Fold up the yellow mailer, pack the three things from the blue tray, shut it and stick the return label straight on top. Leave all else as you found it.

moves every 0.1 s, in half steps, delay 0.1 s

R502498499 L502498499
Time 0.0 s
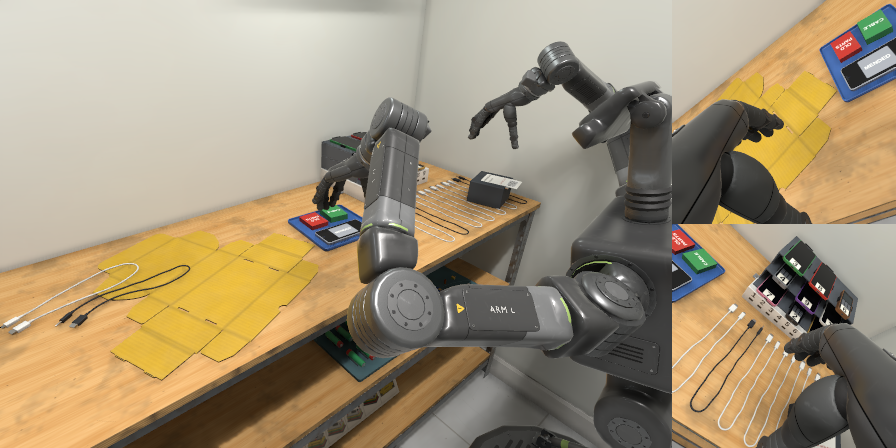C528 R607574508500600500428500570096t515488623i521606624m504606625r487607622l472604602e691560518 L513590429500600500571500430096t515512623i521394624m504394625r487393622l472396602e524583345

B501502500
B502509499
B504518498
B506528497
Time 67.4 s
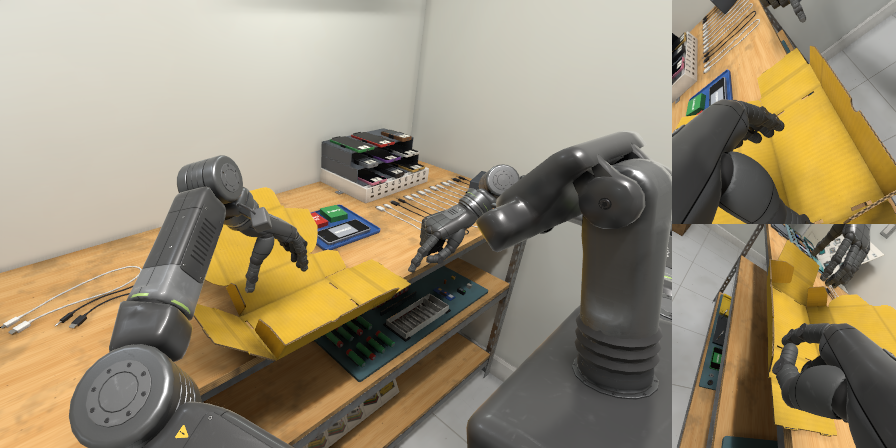C528 R558621430477597491411475463000t533578594i529610622m505540564r490538559l478537555e661595423 L480608399497600498427496432093t515507624i521400625m504397626r488397622l473400605e458589315

L505536516t500488500i500510500m500511500r500512500l500510504e504512511
L504538511t500496500i500503500m500511500r500512500l500509502
L504538507t500495500i500504500m500510500r500505500l500505501
L503538505t500497500m500505500r500505500l500502500
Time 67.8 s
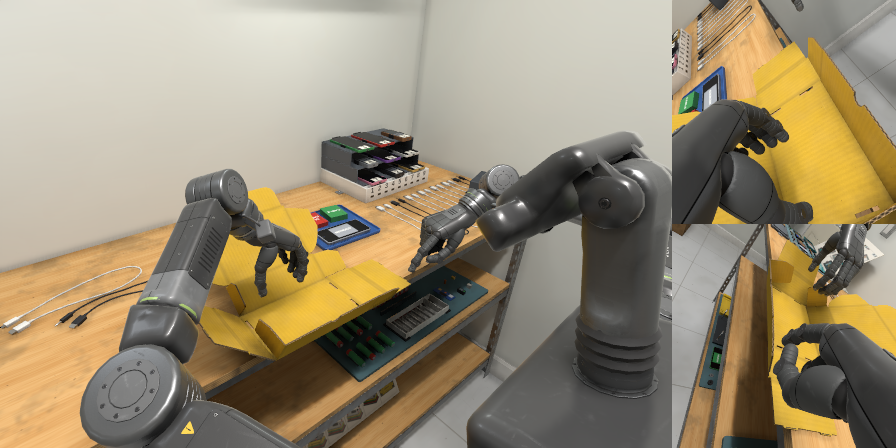C528 R558621430477597490411475463000t532578595i529610622m505540564r490538559l478537555e661595423 L481615402497600497426496433065t515493625i521413626m504412626r488413622l473414610e458591317

L502538503500502500500m500503500l499498499
L502538503t500497500l499497498
L501540502t500489499i500505499m500504499l499497498
L501540502t500498500i500501500m500501500l499497498
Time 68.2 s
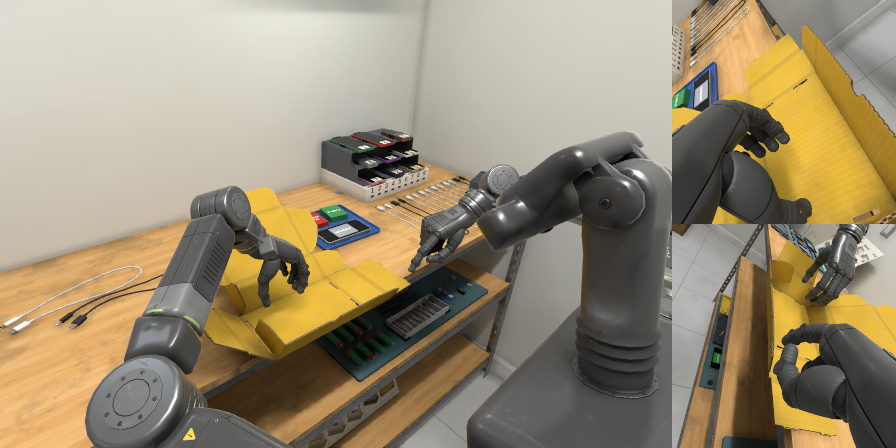C528 R558621430477597491411475463000t532578595i529610622m505540564r490538559l478537555e661595423 L481623404497600497426496433058t515489624i521416626m504416626r488416622l473417611e458595318

L500540500500502500500t500503500
R497508488 L500538500
R493530472 L501538497
R488550459500502500500 L501540497
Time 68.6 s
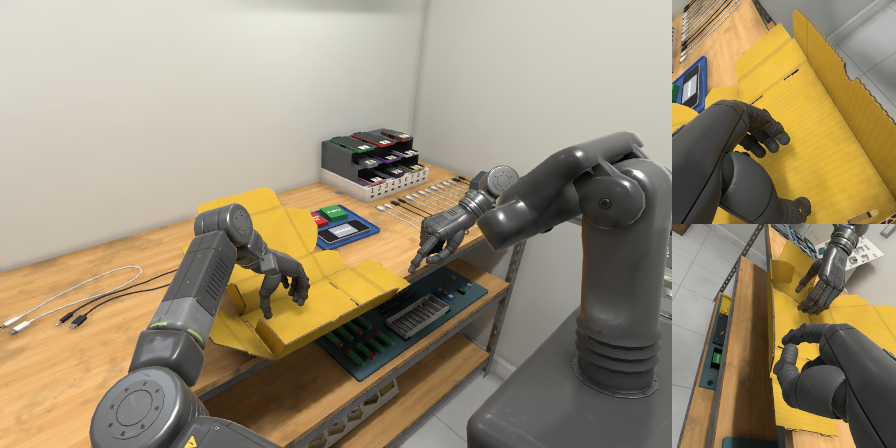C528 R558622429477597491411475463000t532578595i529610622m505540564r490538559l478537555e661595423 L481631404497600497425496434057t515489624i521416626m504417626r488416622l473418611e458600318

R484560456 L501538497e499516494
R482562464500504500500 L499538498
R481564474 L498538497
R482552485 L498536497
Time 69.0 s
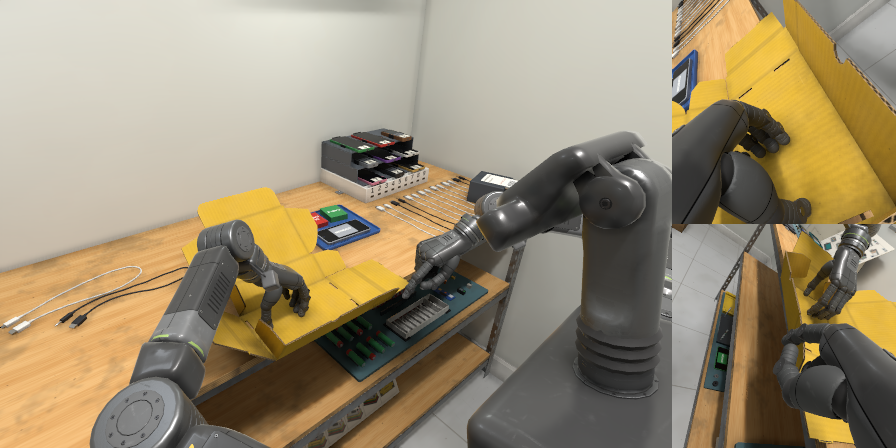C528 R555634422477597491410476464000t532578595i529610622m505540564r490538559l478537555e662597422 L481637404498600498425497434057t515489624i521417626m505418625r488416622l473418611e458603317

R489528493 Lm499498500
hold
R498498501 Lm499496501
Li501498501
Li501497501m500496501
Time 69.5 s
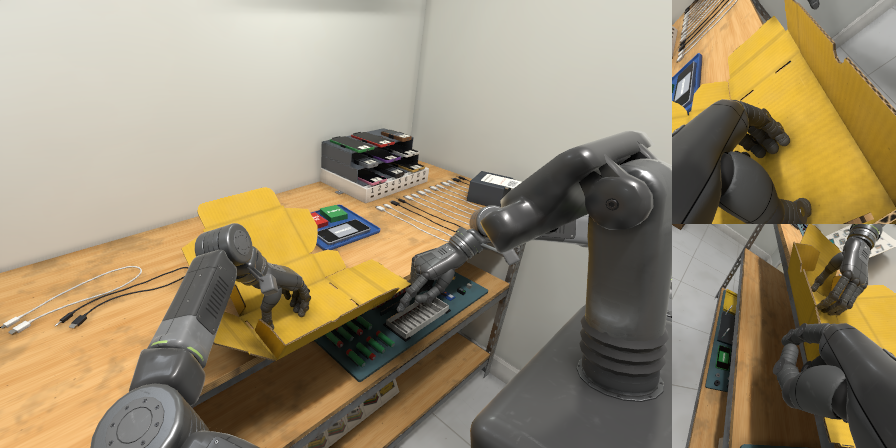C528 R553639421477597491410476465000t532578595i529610622m505540564r490538559l478537555e660598423 L482637404500600500425500434056t515489624i521418625m504419625r488416622l473418611e458605316

Lm500495501
R497496502
R495498503 Li500496501
Lt499501500m499495501
R498498501
hold
